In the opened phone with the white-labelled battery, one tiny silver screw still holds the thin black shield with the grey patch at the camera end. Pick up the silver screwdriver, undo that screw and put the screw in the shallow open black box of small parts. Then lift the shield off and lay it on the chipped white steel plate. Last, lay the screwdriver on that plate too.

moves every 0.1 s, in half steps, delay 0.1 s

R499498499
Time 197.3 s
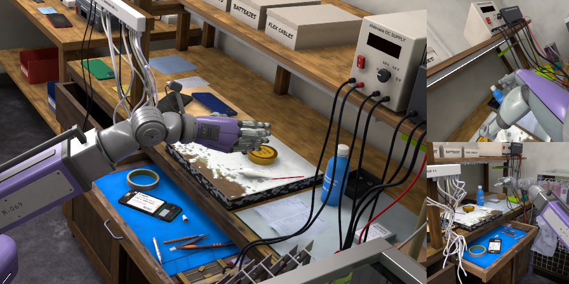C529 R537656552557525578582488444093t515490622i521603619m504605623r487605619l472601598e464663523

Rm500499500
Ri498500500m500485501r500493502l500498501
Ri496500500m500461494r500464501l501481507
Ri495500500m501442477r501442485l504457503
Rm502448466r503438464l509439482
Rm502469470r504460461l509451468
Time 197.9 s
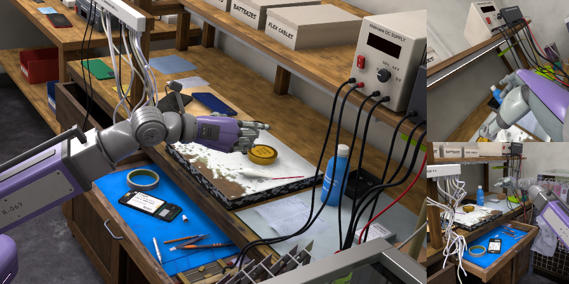C529 R537656553557525578582488444075t515490622i517603619m505556612r487559616l474572605e464663523

Ri499500500r503483471
Rm501497493r501496487l503492483
Rl502498494
R494504500494496497500t500504500i500497501r500500497l501499497
R486514506486488494500t500508500i500494502
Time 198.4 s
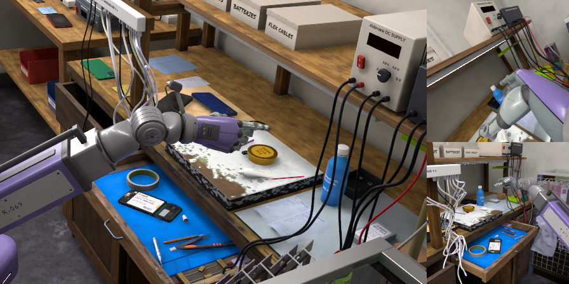C529 R537656553557525578582487444065t515490622i516603619m506537587r491532580l481532572e464663523

R479522510479482493500t500510500i499491503l501500499
R477524511477478491500t500511499i499490502
R477522511477476491500t500510496i499490497
R476522510476476490500t500511489i500490492
R477524508476476490500t500510487i501490487
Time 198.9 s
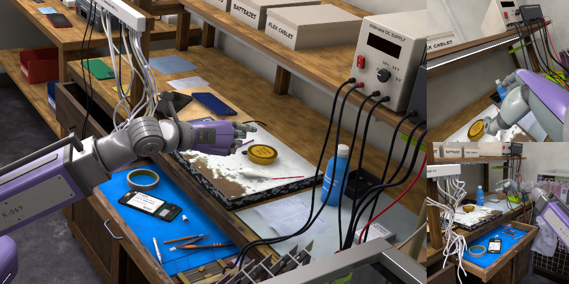C529 R532662556546536581588473462042t515506620i515589620m506537587r491532578l482532571e463667520

R477526508476476490500t501510489i502490487
R479526510476476490500t501509492i502490491
R479526510477474489500t501509495i501490496
R480528508479472490500t501510497i501491499
R479528507479472487500t501511498i501491499
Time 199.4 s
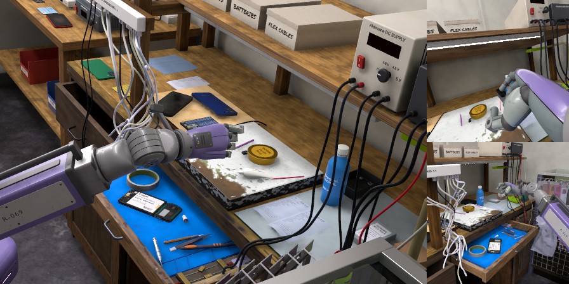C529 R526670559532549581591459489019t517521605i517573606m506537587r491532578l482532571e463670517

R479528507480472486500t501509499
R479530507480472486500i501495499
R479530507480472486500t500498499i501496498m500500499r500499499l501500499
R480530506482470484500t501507496i503487493m500498496r500499496l501499497
R480532506483470483500t500497500i500499500m499500500r500499500l501500500
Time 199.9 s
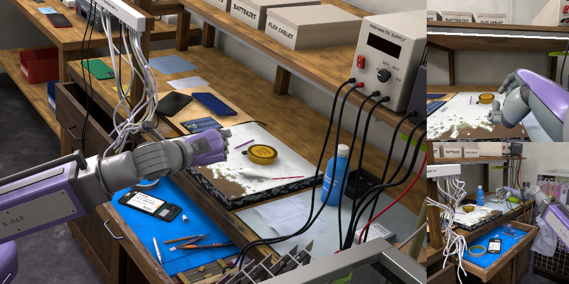C529 R520678561520560577584449518006t518530603i519564604m507536586r491531578l482532570e466674513

R482534504483470483500t500501501m500500501r500500501
R479536504485468482500i498506504l500501502
R480536503485468482500
R480534503485468482500
R480536503485468482500
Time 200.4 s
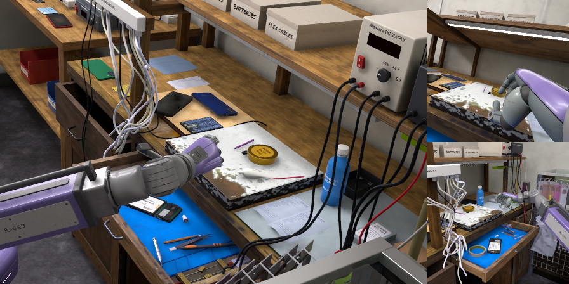C529 R515687562510569572566441547003t518532604i518563605m507536587r491531578l481532571e470680510

R479536504486468480500
R480538506487470482500
R486528503492478486500
R492512500496488493500
hold
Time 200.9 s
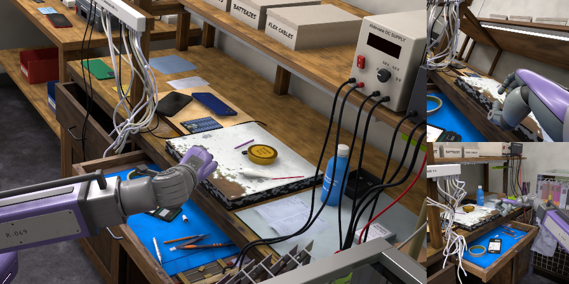C529 R511696563505575566544439566003t518532604i518564605m507536587r491531578l481532571e475684509

hold
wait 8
Re499498499
Re497496500
Re500498500
hold
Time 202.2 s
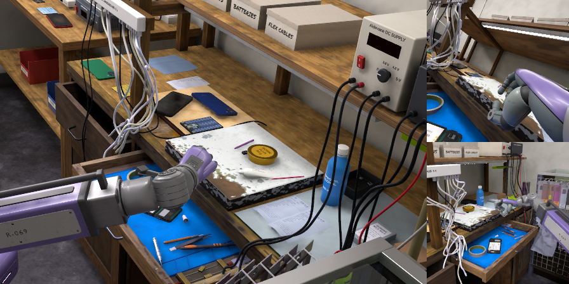C529 R511696563504575566543439566003t518532604i518564605m507536587r491531578l481532571e476684509

Re500498500
Re499496499
Re500496500
Re499496499
Re500496500
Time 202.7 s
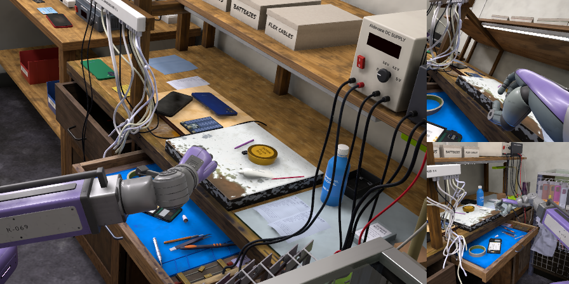C529 R511696563504575566543439566003t518532604i518564605m507536587r491531578l481532571e476683509

R499500499e497494500
Re499496499
Re497494500
Re500492500
Re499492499
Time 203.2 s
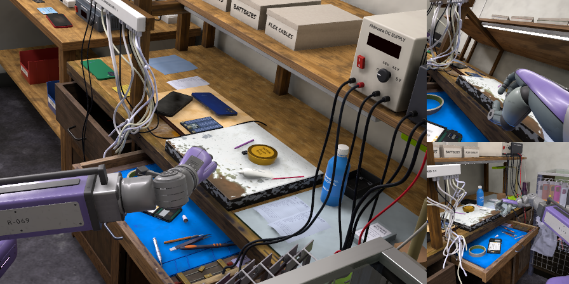C529 R511697563504575566543439566003t518532604i518564605m507536587r491531578l481532571e475682509

Re499490499
Re497492500
Re500490500
Re500490500
Re500488500
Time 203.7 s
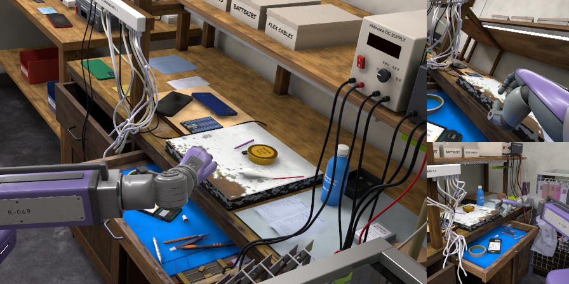C529 R511697563504575566543439566003t518532604i518564605m507536587r491531578l481532571e475681509

Re497490500
Re500490500
Re500488500
Re500488500
Re500488500
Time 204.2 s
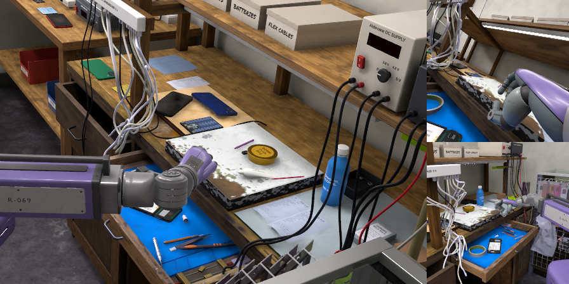C529 R511697563504575566543439566003t518532604i518564605m507536587r491531578l481532571e475678509

Re500488500
Re500488500
Re500488500
Re500488500
Re500488500
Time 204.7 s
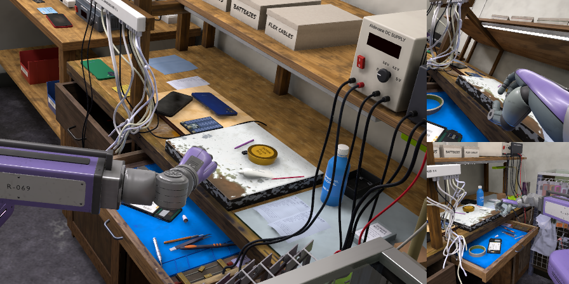C529 R511697563504575566543439566003t518532604i518564605m507536587r491531578l481532571e475676509

Re500488500
Re500488500
Re500488500
Re501488499
Re501488499
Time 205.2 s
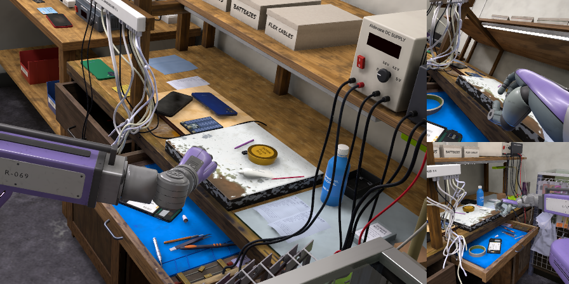C529 R511697563504575566543439566003t518532604i518564605m507536587r491531578l481532571e475673509

Re503488500
Re503488500
Re503488500
Re503488500
Re503488500
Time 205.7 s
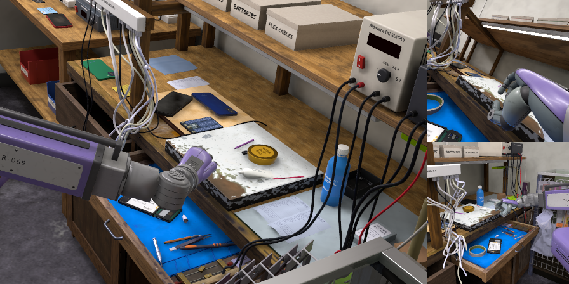C529 R511697563504575566543439566003t518532604i518564605m507536587r491531578l481532571e475671509

Re503490500
Re503490500
Re503492500
Re501490499
Re503492500
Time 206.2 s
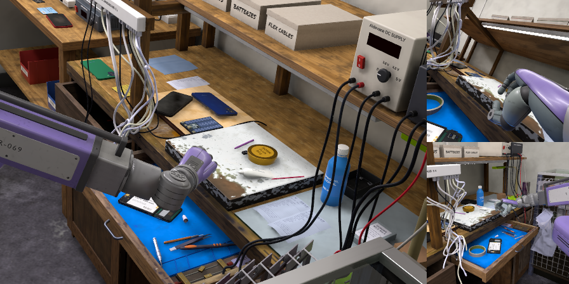C529 R511697563504575566543439566003t518532604i518564605m507536587r491531578l481532571e476669509

Re500490500
R499496499
Re500492500
hold
Re501492499
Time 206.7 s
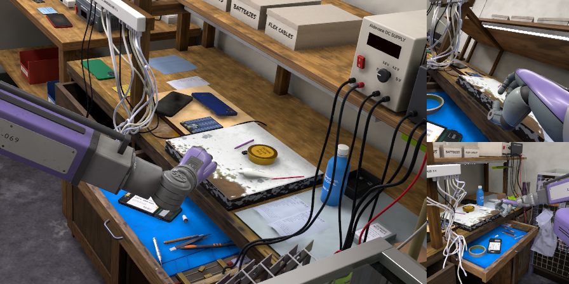C529 R511697563504575566543439566003t518532604i518564605m507536587r491531578l481532571e477667509

hold
Re501494501
hold
Re501494501
hold
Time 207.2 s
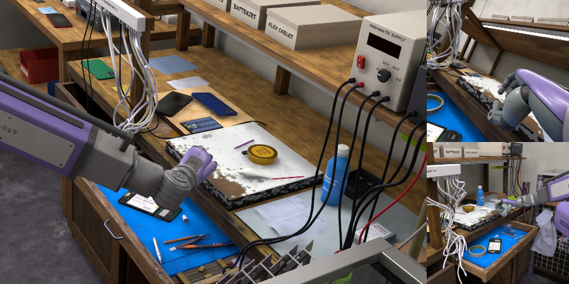C529 R511696563504575566543439566003t518532604i518564605m507536587r491531578l481532571e477666509

hold
R499498496e500498500
hold
R499496499
hold
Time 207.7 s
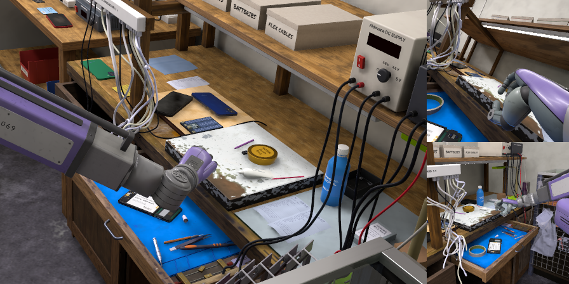C529 R511696563504575566543439566003t518532604i518564605m507536587r491531578l481532571e477666509

hold
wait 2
R499500499
Re503498500
Re500496500
Re503494500
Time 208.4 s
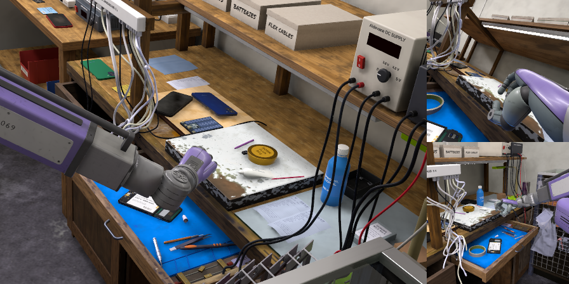C529 R511697563504575566543439566003t518532604i518564605m507536587r491531578l481532571e477666509

Re503494500
Re503494500
hold
R497498497e501494499
Re503492500
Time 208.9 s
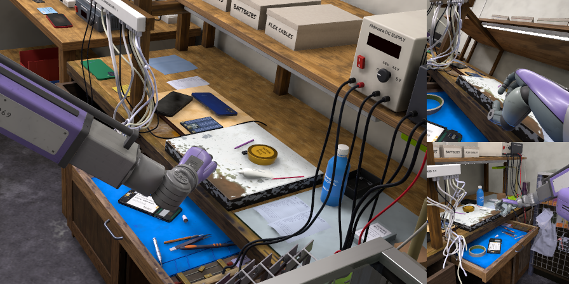C529 R511697563504575566543439566003t518532604i518564605m507536587r491531578l481532571e478665509

R499494499e503490500
hold
hold
hold
hold
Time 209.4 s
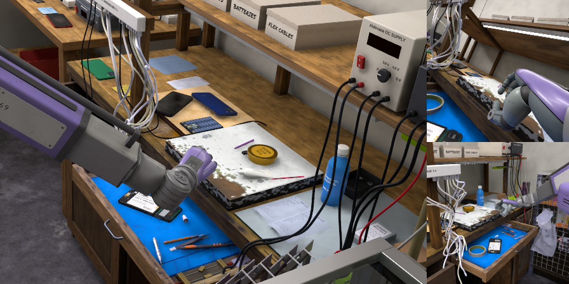C529 R510697563504575566543439566003t518532604i518564605m507536587r491531578l481532571e478664509

hold
R489504497492486494500
R479514496484470490500
R472518497480460486500
R470518498479458484500
R472516500480458486500
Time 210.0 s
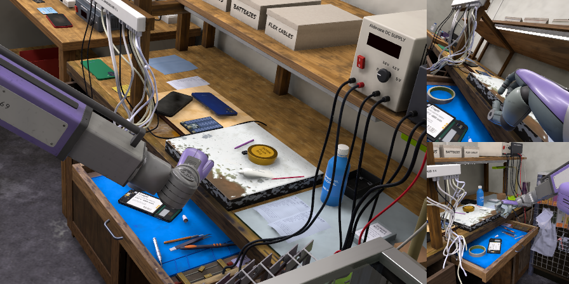C529 R507699563498580560528443577003t518532604i518564605m507536587r491531578l481532571e482663509

R475516497479458487500
R476516496480458489500
R477514494482458487500
R480514491483456489500
R484512490483456489500
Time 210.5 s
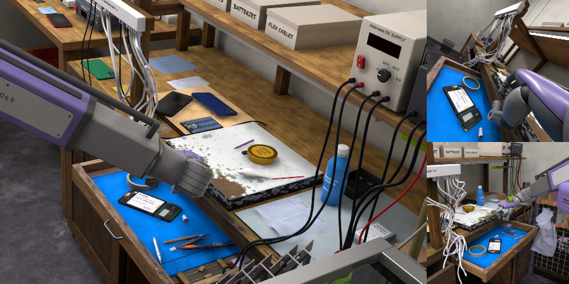C529 R500704562490590542490457590003t518532604i518564605m507536587r491531578l481532571e489660514

R487512490484456490500
R489512489484456490500
R490514484486456491500
R493512484486458494500
R494512483486458494500
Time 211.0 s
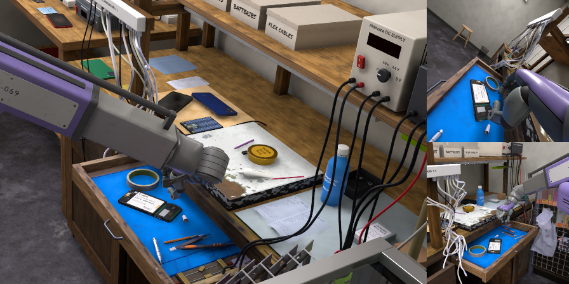C529 R497708558486596525453472584003t518532604i518564605m507536587r491531578l481532571e497658521

R494512483486456494500
R493514482487456493500
R493516482487456493500
R493516479486456494500
R492516480486454494500
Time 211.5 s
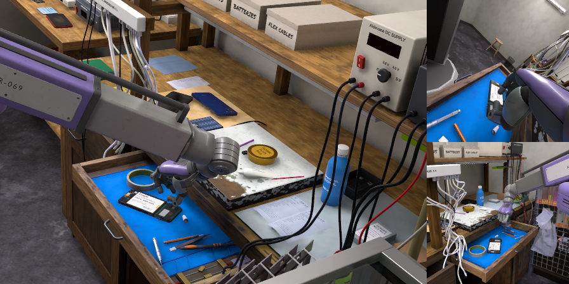C529 R496712553486599508424484562003t518532604i518564605m507536587r491531578l481532571e504658530

R492516480486456494500
R492516480487454496500
R490514479487456496500
R490514479486454494500
R490512479486454494500
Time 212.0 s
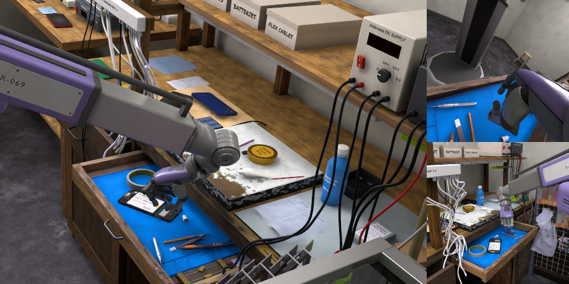C529 R494717548490599491405493529003t518532604i518564605m507536587r491531578l481532571e504660541

R490512482486454494500
R490510482486456494500
R493510482486458494500
R494512483487460496500
R496516487490464496500
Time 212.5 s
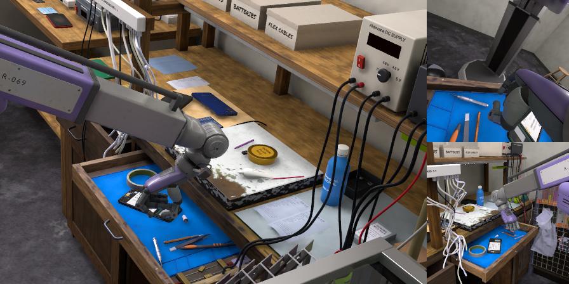C529 R492720543501597478400499490003t518532604i518564605m507536587r491531578l481532571e498662552

R497520492494476497500
R496522496496490499500
R499516499
hold
hold
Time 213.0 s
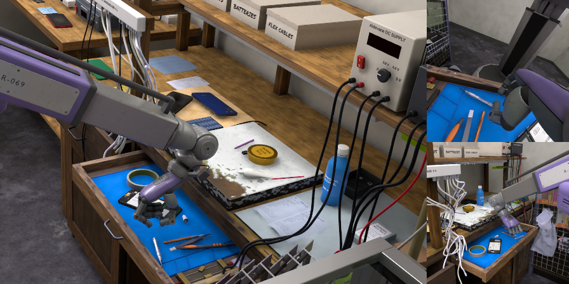C529 R492725541507596473404500473003t518532604i518564605m507536587r491531578l481532571e493667556

hold
R499516496507500501500
R497534492514502503500
R499540490516502504500
R500532492511502503500
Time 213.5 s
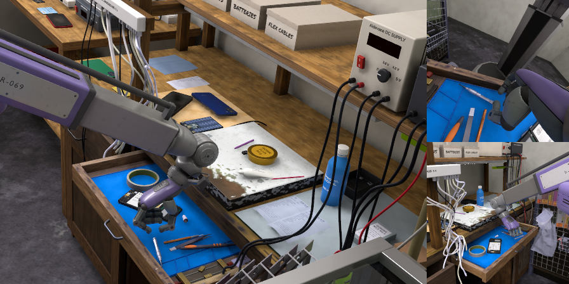C529 R492730540506598479403500474003t518532604i518564605m507536587r491531578l481532571e494669554

R499524496507502501500
R497520497
R499516499503500500500
R499512499
R499512499
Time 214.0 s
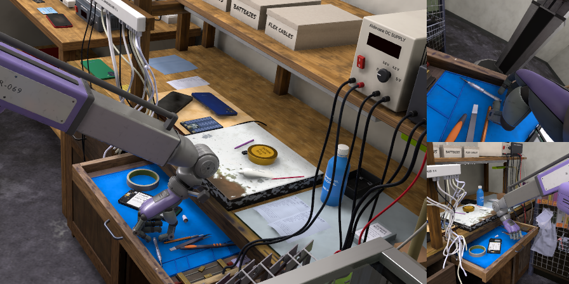C529 R492735540504599483403499475003t518532604i518563604m507536587r491531578l481532571e495674551

Ri500501501
hold
Ri500502501
hold
Rt500503500i500497500
Rt500505500i501496500
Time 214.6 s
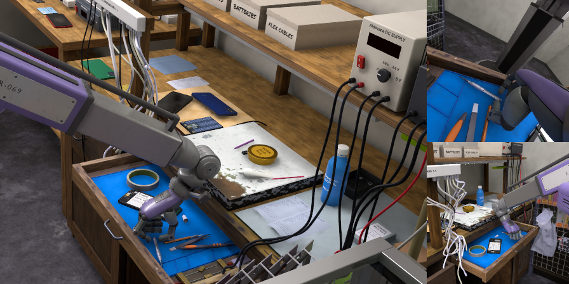C529 R492736540502598483403498475003t518532604i518564604m507536587r491531578l481532571e496675551

hold
Ri501496499
Rt500502500i501496499
Rt500502500i501496499
Rt500502500i500496499
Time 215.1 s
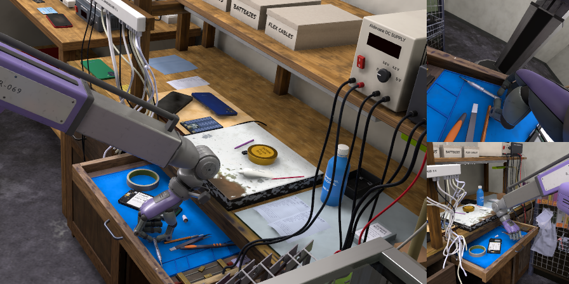C529 R492736540502598483403498475000t518537604i519558603m507536587r491531578l481532571e496675551

Rt500503500i500496499
Rt500503500i501496499
Rt500499499i500499500
Rt500502498i500497499m500499498r500499497l501500498
Ri500497498m500498496r500499496l502499496
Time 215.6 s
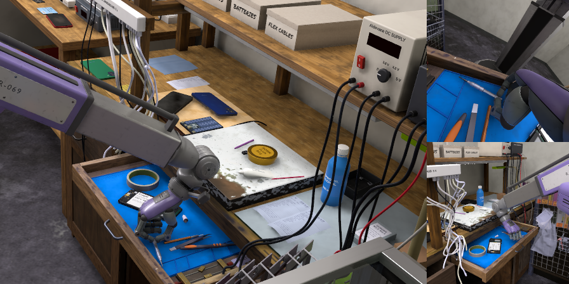C529 R492736540503598483403498475000t518538604i519556603m507536587r491531578l481532571e496675551

R503490500503498494500t501504498i501496498m500498496r500499496
R511464506506498492500t501505497i501495497m500498496r500499496l501499496
R520452514507500487500m500498496r500499496l501499496
R528468523511500483500t500506497i501495497m500498496r500499496
R532492527514500483500t500507497m500499496r500499496l501500496
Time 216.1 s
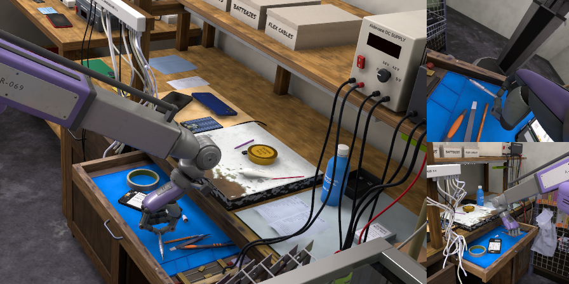C529 R495730542509599487403505474000t518539604i519555603m507533581r492530573l483531564e495669551

R528508523511500486500t500507496m500499496r500499496l501500496
R518512513507500490500i501494497m500499496r500499496
R508516506m500499496r500499496l501500497
R500516500m500499496r500500496
R499514499501500499500
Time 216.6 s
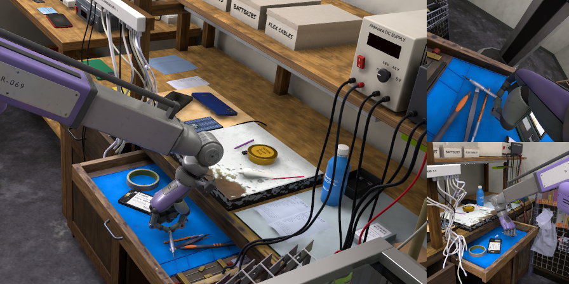C529 R501732546517598493404515475000t518539604i519555603m507532575r492528567l483531559e496668552

R499510499
Ri501494496m500501498r500500497l500500499
hold
hold
Rm500501498
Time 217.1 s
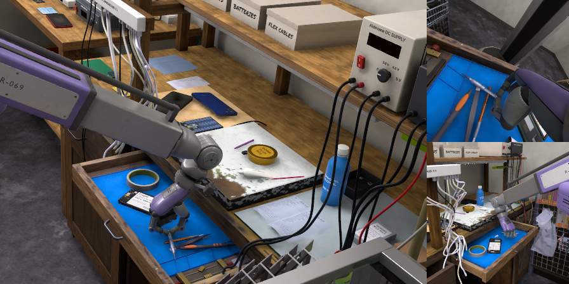C529 R500734546518598494404516475000t518539604i519555603m507532571r492528565l483531557e496669552

Rt501504498i501497498m500500499
Rt500501500i500499500m500500501r500501500
Rt500499500i500501500r500500501
hold
Rt500499499i500501500
Rt500498500i500501500r500500499
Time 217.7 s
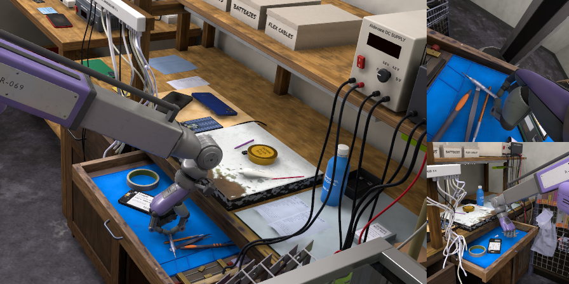C529 R500734546518598494404516475000t518538604i519555603m507532571r492528565l483531557e496669552

Rt500496501i499504501r500500499
Rt500494501i499508502m500500505r500500503l499501504
Rt500495500i499506501m500500507l500500505
Rt500498499m499502510r499502509l500501509
Rl500500505
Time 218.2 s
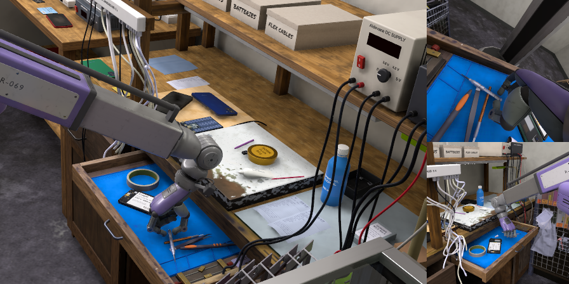C529 R500734546518598494404516475000t518532605i518562605m507532576r492528567l482531560e496670552

Rm500502504r499501505l500501508
R499500499m500501503r500501503l500501506
R499506496m500501503r500501503
R500510494m500501503r500501502
Rm500501503
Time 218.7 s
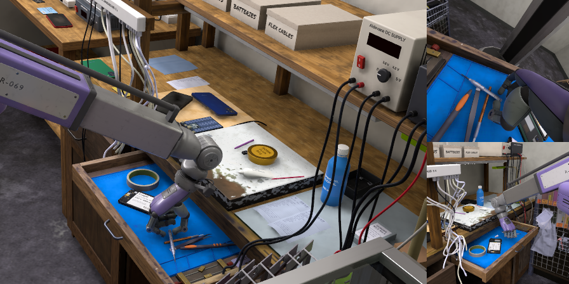C529 R500735546518598494404516475002t518532604i518563605m506534583r492531577l482532569e496670552

Rm500501502
Rm500502502
Rm500501501
Ri500501501
hold
hold
hold
Ri499501501
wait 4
Ri500501502
hold
hold
Ri499501501
hold
Ri499502501
hold
hold
hold
R500500497
R501498496
hold
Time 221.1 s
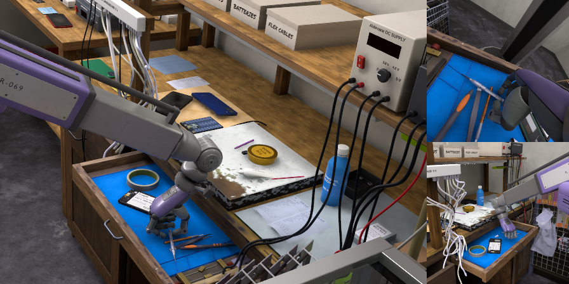C529 R500735546518598494404516475002t518532604i518563605m507536587r492531578l482532570e497671551

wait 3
Ri499500500
Rt500504500i501496499
Rt500505500i501495499
Ri501495499
R499498499i501495499
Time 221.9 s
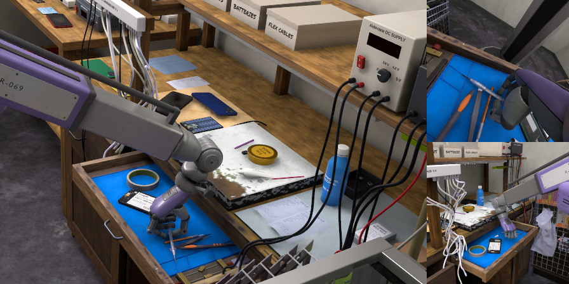C529 R501735545518598494404516475000t518535604i519561605m507536587r492531578l482532570e497671551

Ri501495499
Rt500498499i500499499
Rt500499499i500499499m500499497r500499497l500500499
Rt500501499i500498499m500499496r500499496l501500497
Rt500503499m500498496
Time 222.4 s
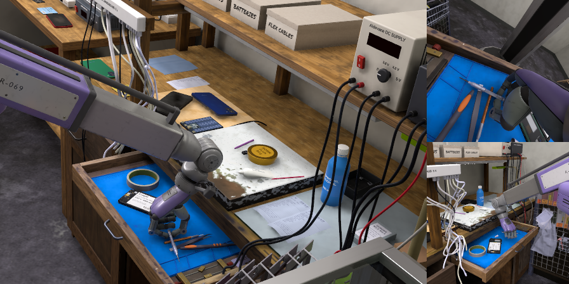C529 R501735545518598494404516475000t518535604i519557604m507536586r492531578l482532570e497670551

Rm500499496r500499496l501500497
R499494499
R500488497497500500500r500500497
R500478494493500501500
R500472492489502500500
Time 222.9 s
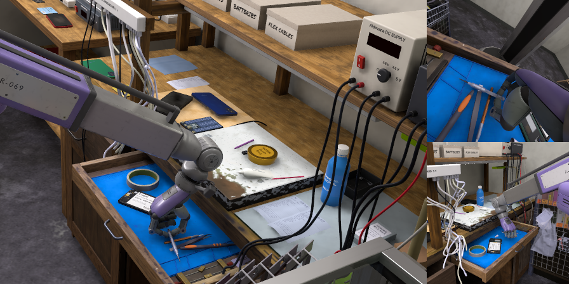C529 R501734545518598493404516475000t518537604i519556604m507535581r492530573l482532565e497670551

R501466487483502500500
R501464484476504501500
R503464483470506501500
R504466479467506501500
R504468476465506501500
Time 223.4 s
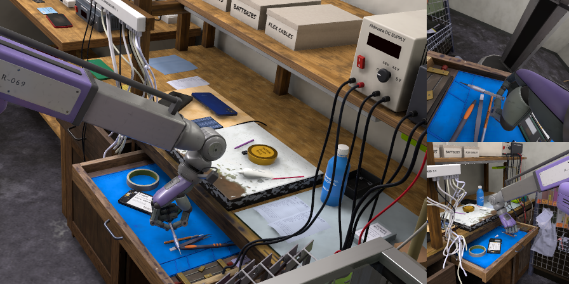C529 R501726542516596476404510476000t518537604i519556604m507535581r492530573l482532565e498666555

R504470473460506503500
R504474473460506503500
R506480475463506503500
R504488482476504501500
R501494490489502500500
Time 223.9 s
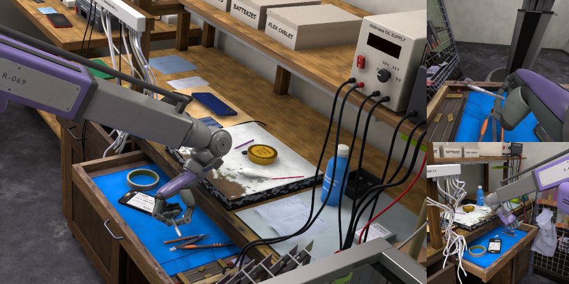C529 R503719534513584447402501479000t518537604i519556604m507535581r492530573l482532565e502668561

hold
hold
R499496501511510494500
R500494503523518489500t501504498i501496497m500499499r500500498l501500500
R500490506528524486500t501506497i501493496m500499496r500499496l501500498
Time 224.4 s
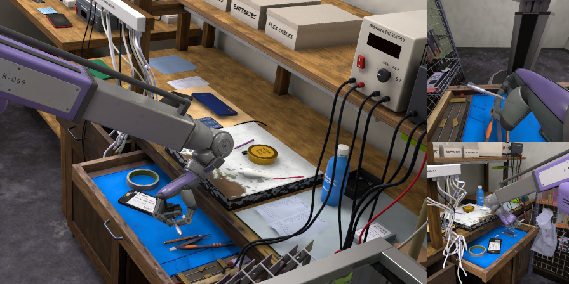C529 R503719533512582444402502482000t518537604i519556604m507535581r492530573l482532565e503668560

R501488510530524485500t501508496i501492495l501500496
R503486514531526486500m500499496r500499496
R501488513531526486500t501508496m500499496r500499496l501500496
R503488514533526485500m500499496r500499496l501500497
R504486513533524485500t501508495m500499496r500500496l501500497
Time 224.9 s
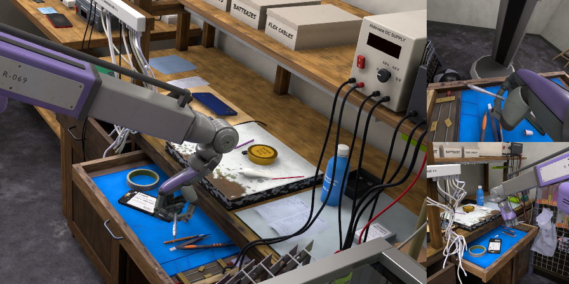C529 R503717537513592464401516506000t518538604i519555603m507533576r492529568l483531560e503658549

R503484511533524485500m500500496r500500496
R501486510531524486500
R501488510531526486500
R503488508530526485500
R503490508530526485500
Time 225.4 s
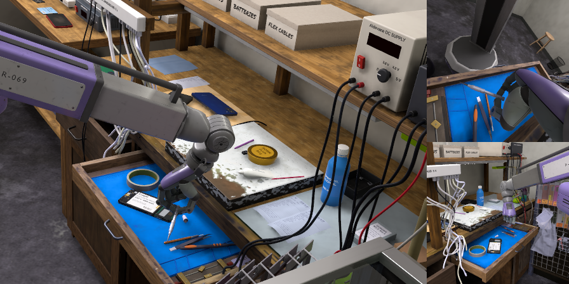C529 R505714541519597486408523532000t518538604i519555603m507533571r493529564l483531557e499650536

R501490507530526485500
R500492508531524486500
R499492507531524486500
R499494507531524486500
R497494508530526485500
